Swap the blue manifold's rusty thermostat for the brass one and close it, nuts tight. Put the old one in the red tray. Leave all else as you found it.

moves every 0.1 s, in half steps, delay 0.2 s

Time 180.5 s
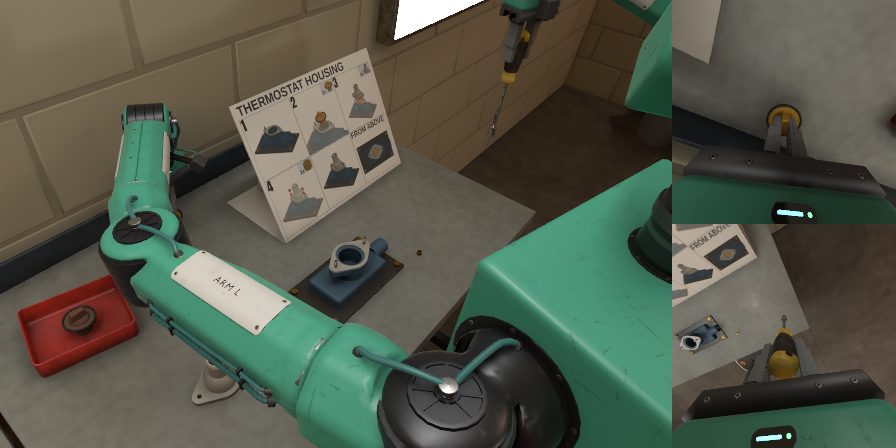C542 R594595484500600500582500557033e675574455 L423675444500600500458500409009e451612355

L501458496500496500500
L503416494500488500500
L506386494501478501500
L510384493500472500500
L513396493500472500500
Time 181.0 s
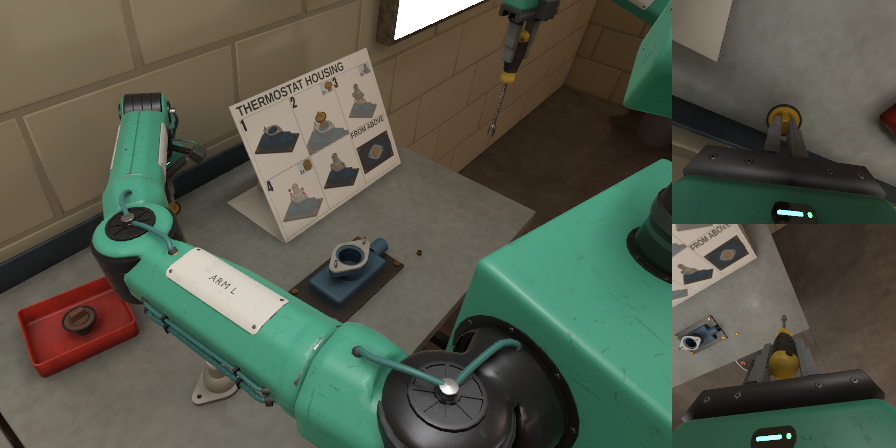C542 R593595484500600500582500557033e675574455 L423664444500600500464500407009e448605353

L517416491500474500500
L528440486500476500500
L542458480501478499500
L566478473500476497500
L588488466500472497500
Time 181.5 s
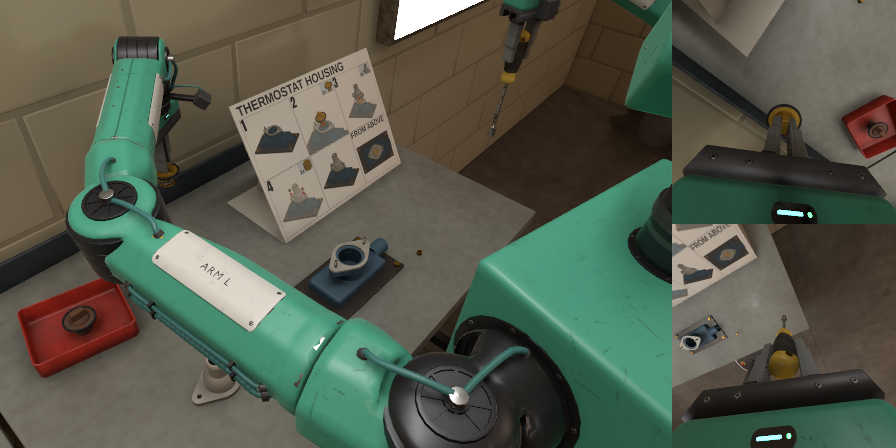C542 R594595484500600500582500557033e675574455 L428641442499600500487500401009e446596349

L605496460500470500500
L613500457500468500500
L617502456500466497500
L617504456500466497500
L617506456500466497500
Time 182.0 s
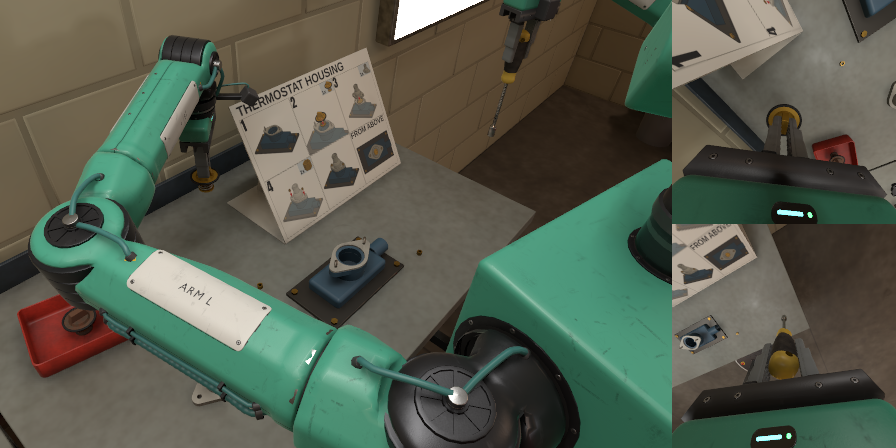C542 R594595484500600500582500557033e675574455 L454640433499600500514501401009e441599341

L617508456499466499500
L617508456499466499500
L617506456500468497500
L620506456500468497500
L616506457500466497500
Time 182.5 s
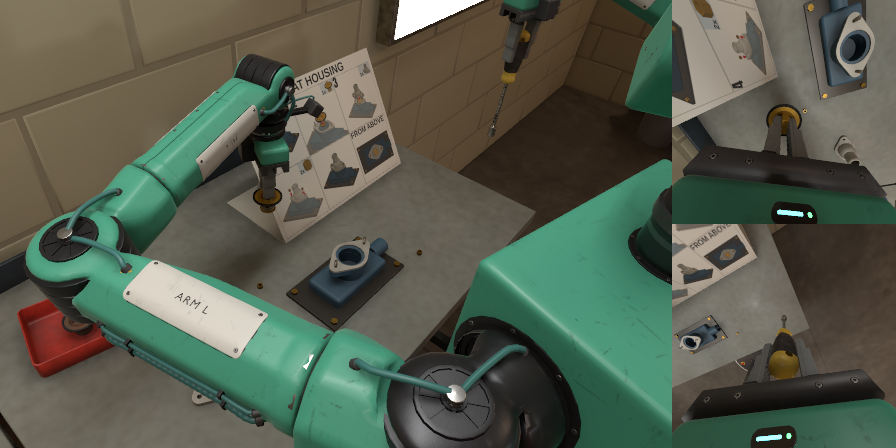C542 R594595484500600500582500557033e675574455 L484641422499600500544501410009e441601342

L612508459499468499500
L600512461499470499500e521506535
L575518470500476497500e520508528
Re496502501 L547526481501480499500e513514516
L521540490500482500500
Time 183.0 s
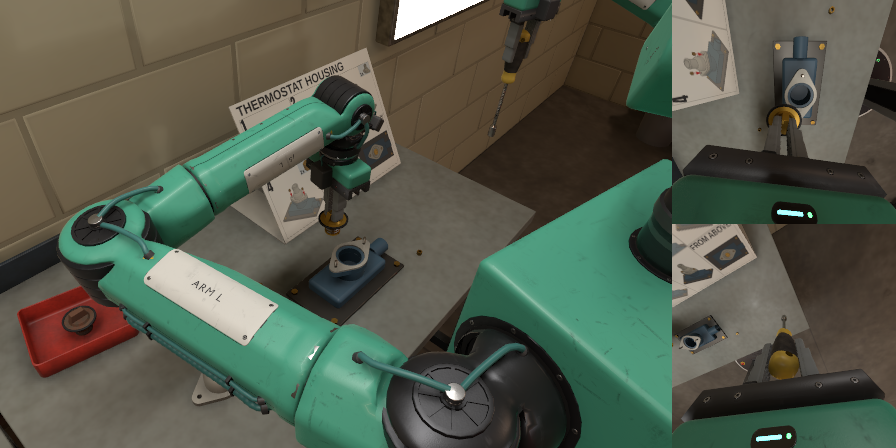C542 R594595484500600500582500557033e675574455 L513644412499600500568500427009e446603350

L507552496500486500500
L500560497
L500560497501496499500
L500536497
hold
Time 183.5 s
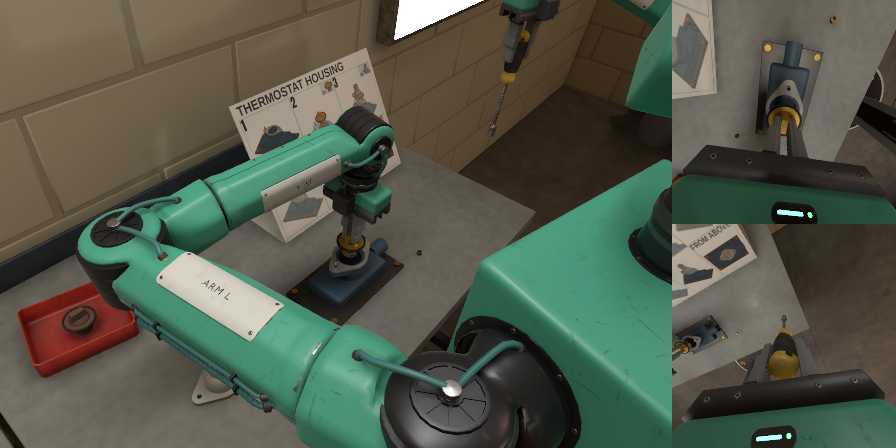C542 R593595484500600500582500557033e675574455 L517657410500600500576500435009e447611350

L500498497
hold
hold
L501504499
L503510500499500501500
L503514500
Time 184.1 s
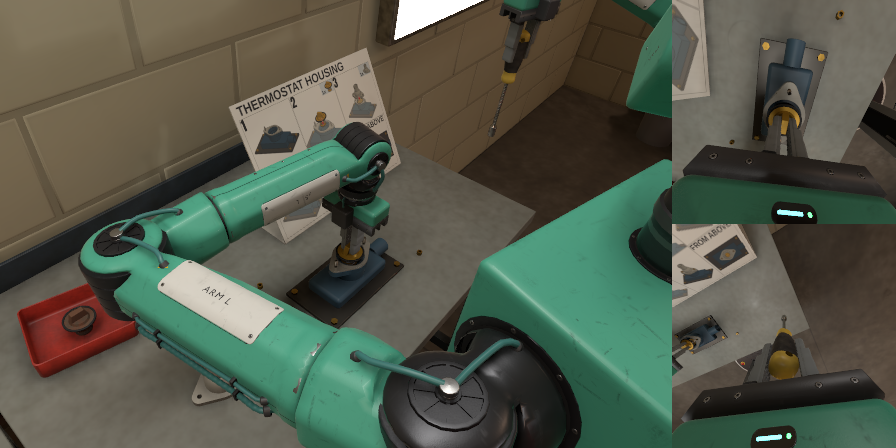C542 R594595484500600500582500557033e675574455 L517661411500600500577500436009e447612350

L501514499500500500500
L500510497
hold
hold
hold
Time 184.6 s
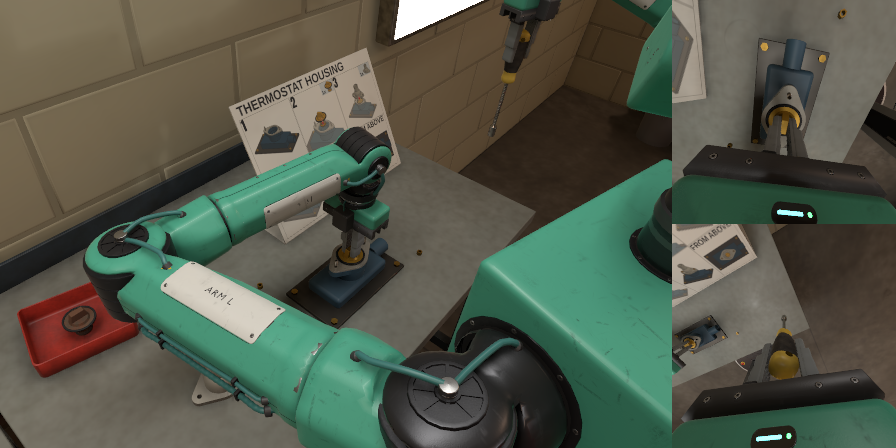C542 R594595484500600500582500557033e675574455 L518663411500600500577500436009e448613351

L497502497
hold
L496500496
L499498493
L503496494
hold
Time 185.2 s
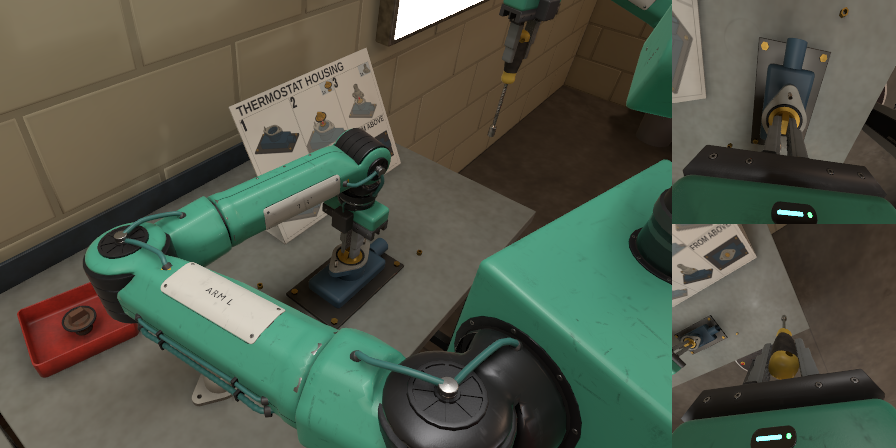C542 R594595484500600500582500557033e675574455 L517663411500600500577500436009e447613350

L503496497
L503496500
L501498501
L499498501
L496498499
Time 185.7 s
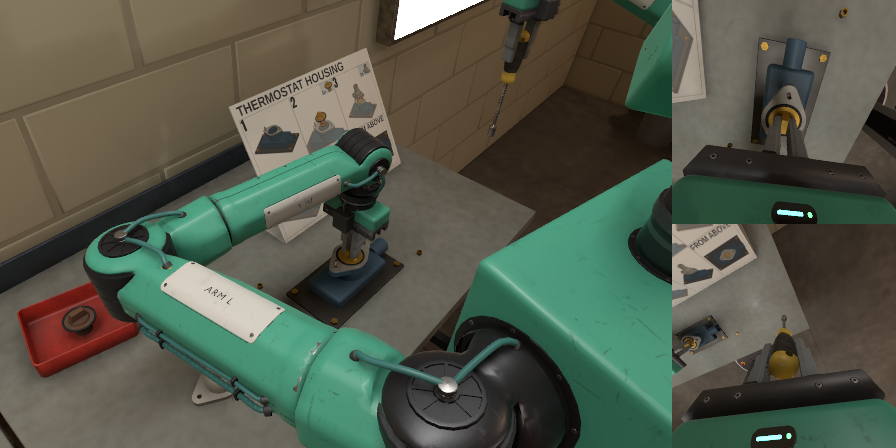C542 R593595484500600500582500557033e675574455 L518663411499600500577500436009e448613351

hold
L499498496
L501500496
hold
hold
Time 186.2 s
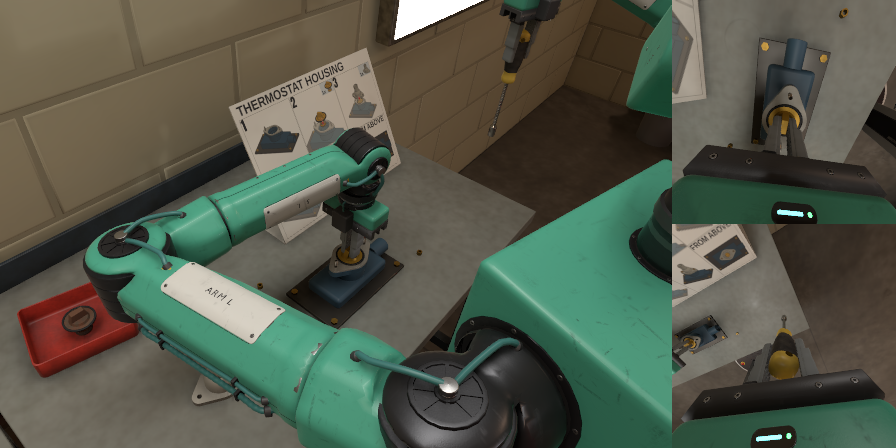C542 R594595484500600500582500557033e675574455 L517663411500600500577500436009e448613350

L500498497
hold
L500500497500500500521
hold
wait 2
L500492497
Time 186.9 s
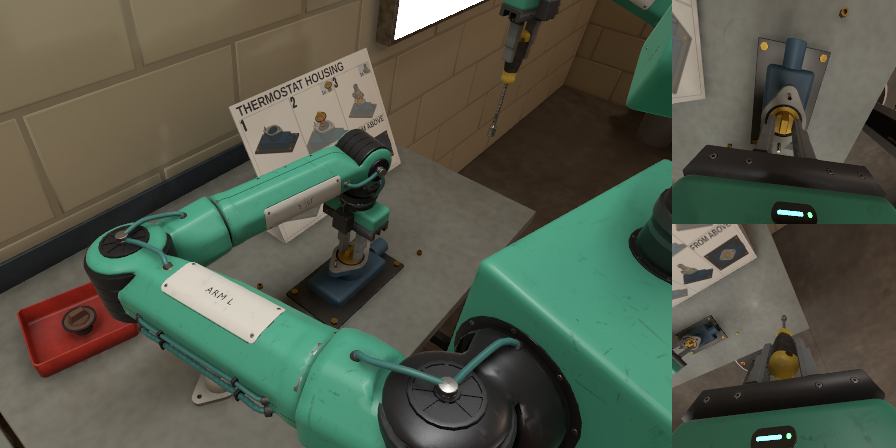C542 R594595484500600500582500557033e675574455 L517664411500600500577500436030e448614351

L499470496
L497450494500500500540
L489448486500500500540
L476460473500500500537
L456476451
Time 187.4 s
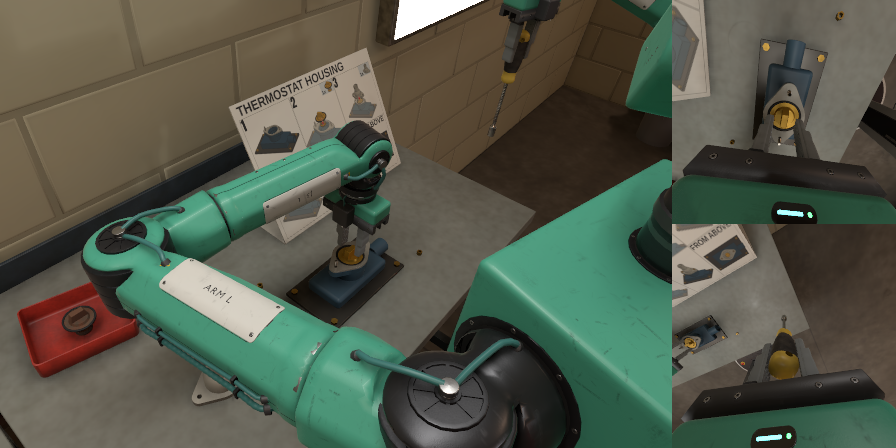C542 R594595484500600500582500557033e675574455 L517657410500600500577500436049e447609350

L438488429
L425496414
L418500407
L416506406
L416512406e464496360
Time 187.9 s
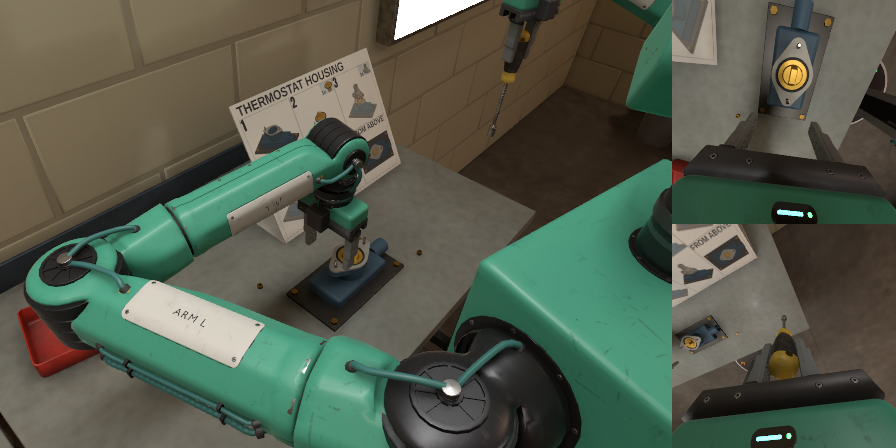C542 R593595484500600500582500557033e675574455 L503653394500600500577500436075e435608327

L415514407
L416514408
L418516407
L421516410
L429514421
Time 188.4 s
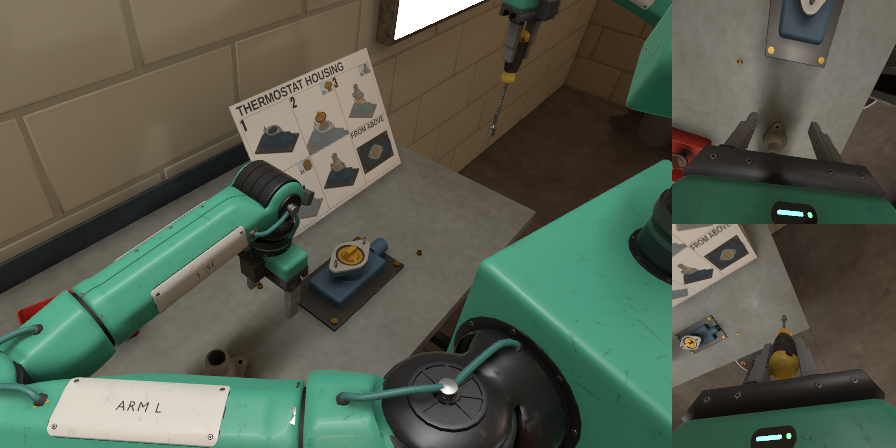C542 R593595484500600500582500557033e675574455 L481656370500600500577500436075e430607289

L445514437
L466520461
L484524482
L494516494
hold
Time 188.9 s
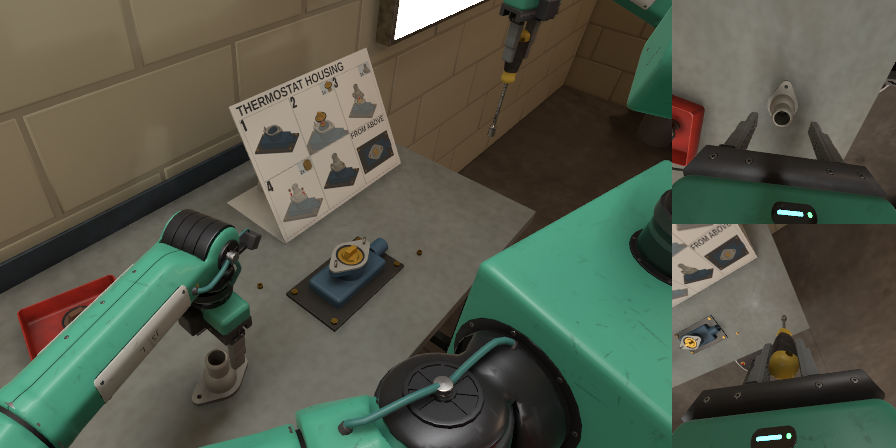C542 R593594484500600500582500557033e675574455 L467661354501600500577499436075e434606267

L501498499501500501500
hold
hold
hold
hold
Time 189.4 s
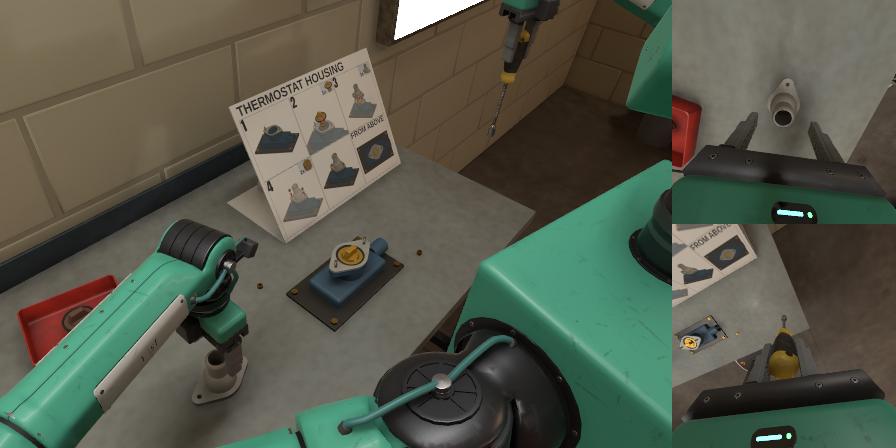C542 R593595484500600500582500557033e675574455 L466663353500600500577500436075e435606266

L500500500
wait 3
L500524500500502500500
L500550500
L501558499500502500500e499510507
L501554499
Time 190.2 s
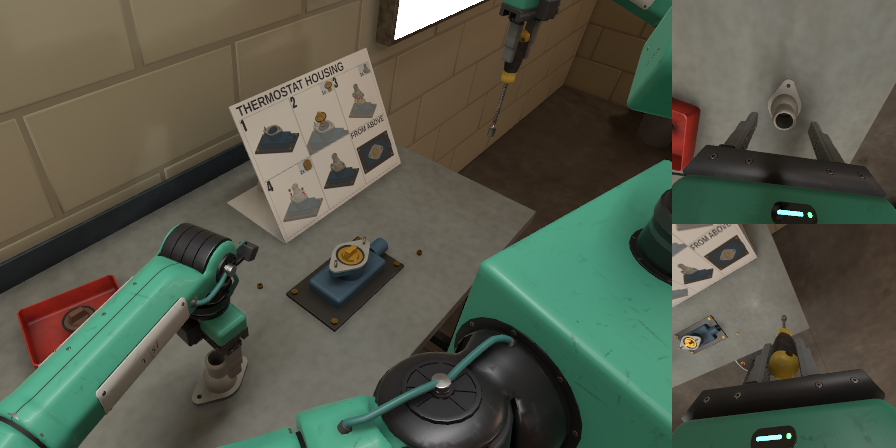C542 R593595484500600500582500557033e675574455 L466668354500600500576500435075e434608267

L501552499
L500550497
L500530497
hold
hold
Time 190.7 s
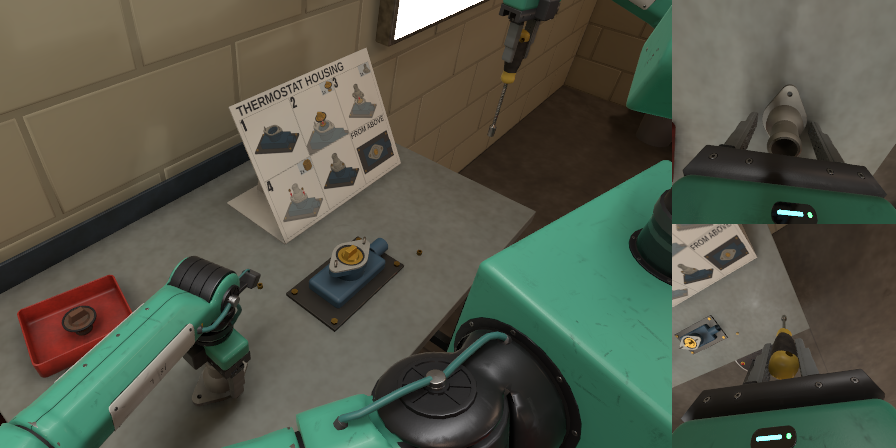C542 R593595484500600500582500557033e675574455 L466681354500600500576500435075e434610268

L501498499500500500460
L501498499500500500460
L501498499500500500460
L501498499500500500460
L501498499500500500490
L501498499500500500490
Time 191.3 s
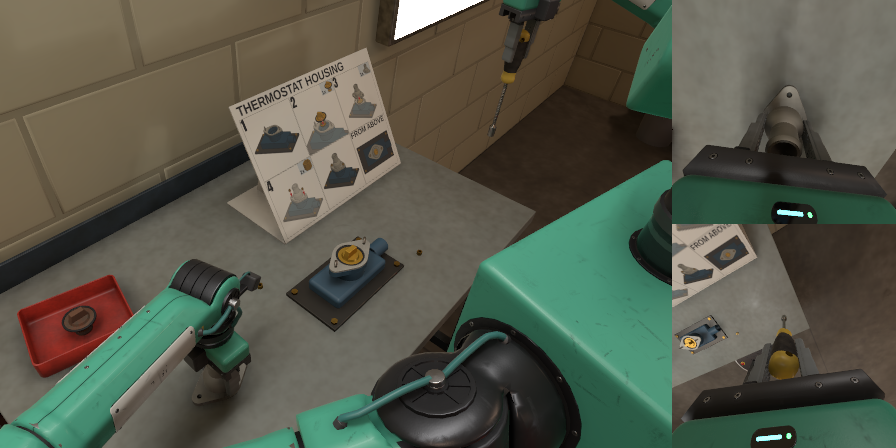C542 R593595484500600500582500557033e675574455 L466681354500600500576500435052e434610268

L501498499500500500490
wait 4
L503478503
L509458508
L526450525
L544450544
L561444563
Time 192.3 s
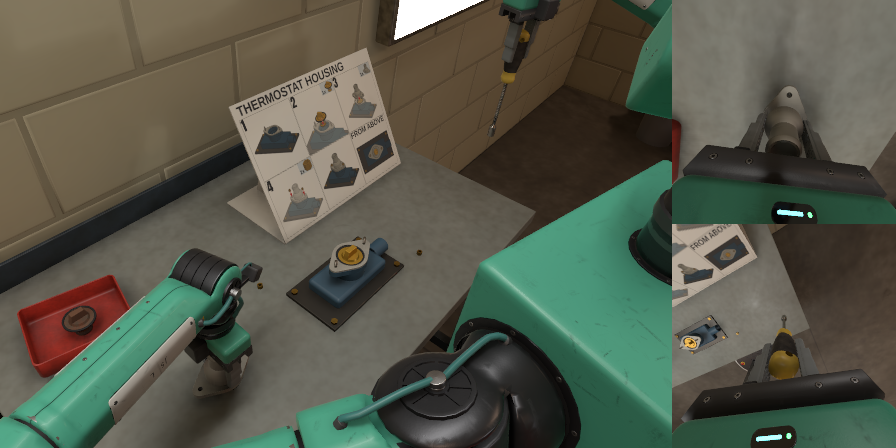C542 R593594484500600500582500557033e675574455 L468674356500600500576500435052e433610271

L572438578e485500626
L577436582e491492634
L578436580
L579436582
L579440582
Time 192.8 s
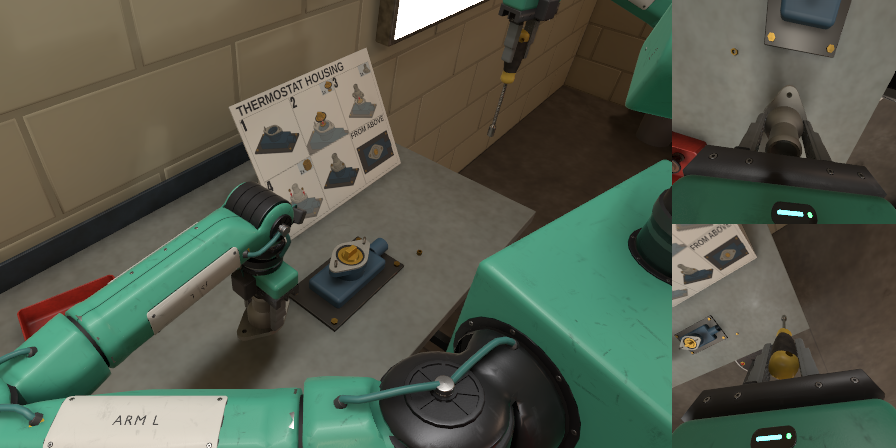C542 R593595484500600500582500557033e675574455 L486659376500600499576500435052e431609303

L582458585
L585476587
L585490587501498499500e550494623
L578496583
L562500565
